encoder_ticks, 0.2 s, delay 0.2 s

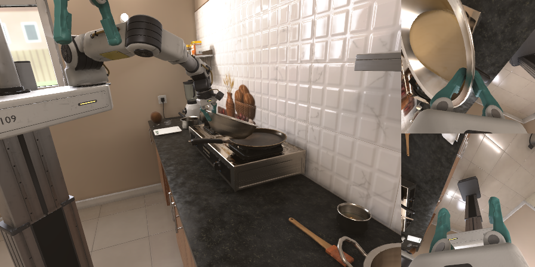R joints 47 50 92 96 130 -87 -131, 456 -85 592, 0 0 -100, 0 -100 0, 72. L joints -8 84 -70 107 -81 -61 40, 352 500 316, 12 16 -98, -61 -77 -20, 4. Torso joints 992. Camera 772 -334 543, -47 83 -30, 88 47 -8
2588,2611,3095,3143,3532,1053,552,72,1953,3002,1251,3270,1128,1353,2504,4,992

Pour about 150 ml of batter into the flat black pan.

2590,2612,3095,3145,3531,1054,552,72,1956,2999,1246,3263,1131,1357,2506,0,992
